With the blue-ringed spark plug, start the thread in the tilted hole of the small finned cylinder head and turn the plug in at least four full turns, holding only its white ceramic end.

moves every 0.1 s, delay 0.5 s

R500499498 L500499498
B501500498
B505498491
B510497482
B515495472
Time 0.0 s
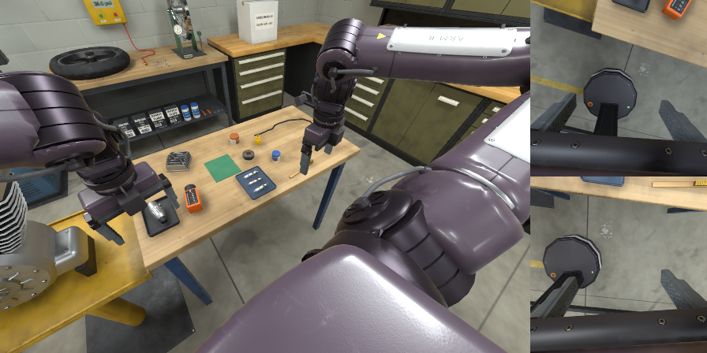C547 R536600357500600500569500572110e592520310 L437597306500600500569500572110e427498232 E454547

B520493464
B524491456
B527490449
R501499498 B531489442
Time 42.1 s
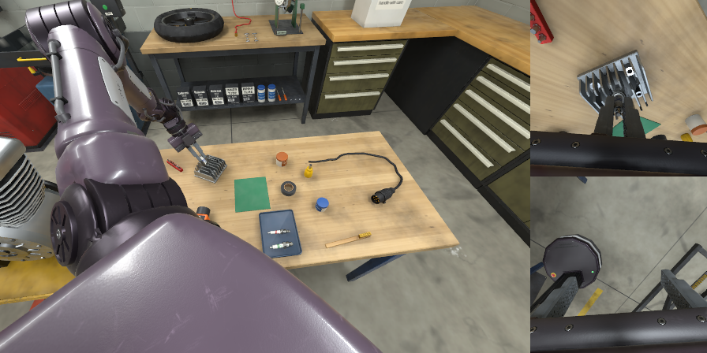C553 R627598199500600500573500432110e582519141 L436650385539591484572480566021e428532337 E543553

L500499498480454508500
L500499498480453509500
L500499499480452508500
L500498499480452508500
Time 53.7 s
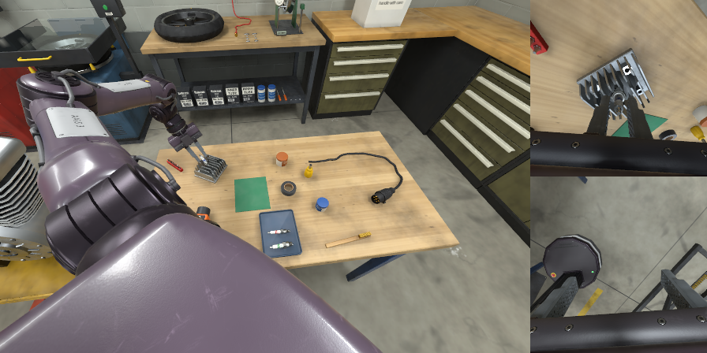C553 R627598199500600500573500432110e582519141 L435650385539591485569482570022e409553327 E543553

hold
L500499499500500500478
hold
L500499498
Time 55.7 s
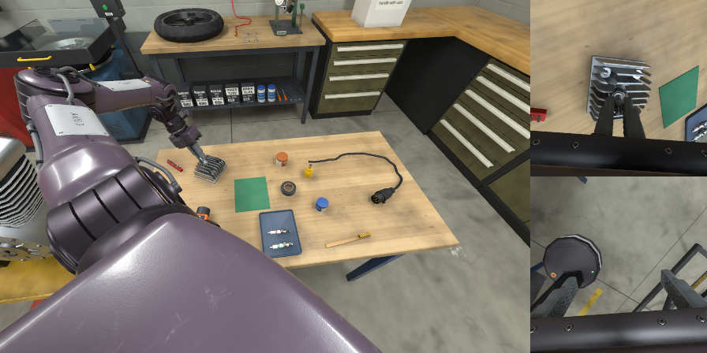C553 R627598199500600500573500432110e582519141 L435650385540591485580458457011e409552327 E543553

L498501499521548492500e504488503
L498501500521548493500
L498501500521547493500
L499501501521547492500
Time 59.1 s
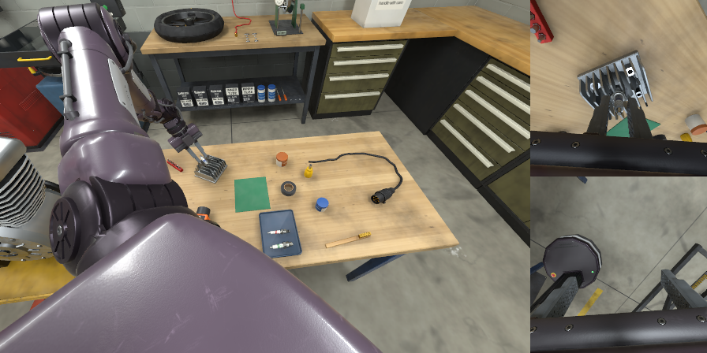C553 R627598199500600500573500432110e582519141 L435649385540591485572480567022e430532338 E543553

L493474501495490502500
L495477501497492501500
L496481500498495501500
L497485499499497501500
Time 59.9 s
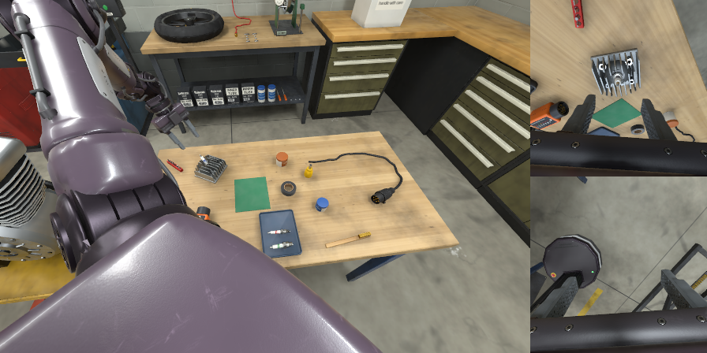C553 R627598199500600500573500432110e582519141 L428629388539591485557489582060e428521332 E543553

hold
hold
hold
hold
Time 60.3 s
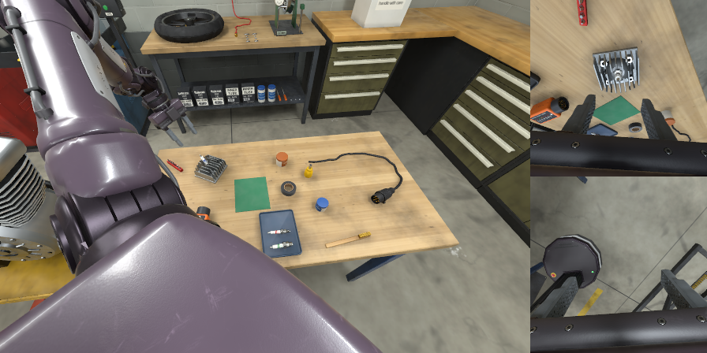C553 R627598199500600500573500432110e582519141 L428627388539591485556490582060e428519331 E543553

hold
hold
hold
hold
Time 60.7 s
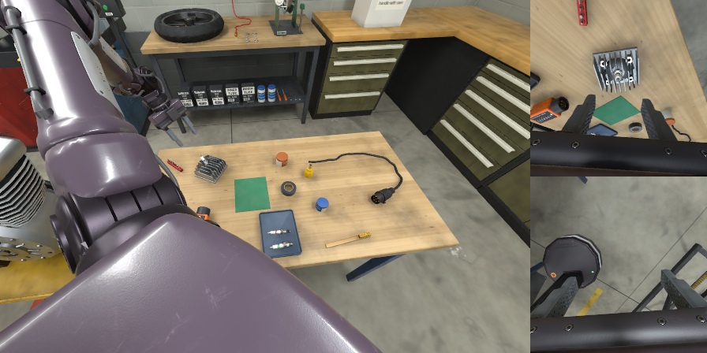C553 R627598199500600500573500432110e582519141 L428627388539591485556490582060e428519331 E543553

hold
hold
hold
hold
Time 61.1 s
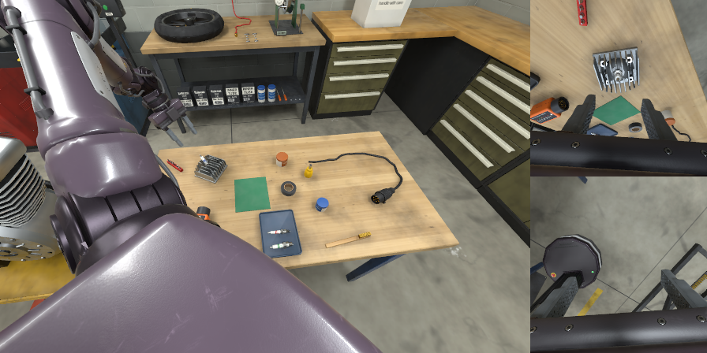C553 R627598199500600500573500432110e582519141 L428627388539591485556490582060e428519331 E543553

done
